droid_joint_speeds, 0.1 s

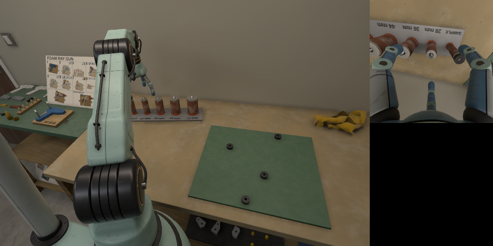R joints -25 54 45 -3 75 -51, 609 284 155, 1 0 -100, 22 97 0, 121, tips 0 -70 149, 59 34 149, -59 34 149. Torso joints 300. Base. Camera -204 -253 664, 73 29 -62, 30 -95 -9

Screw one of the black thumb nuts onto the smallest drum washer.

[0.00, 0.00, 0.00, 0.00, 0.00, 0.00, 0.00, 0.000, -0.018, -0.005, 0.023, 0.007, -0.005, -0.022, 0.011, -0.004, 0.000, 0.000, 0.000, 0.00]
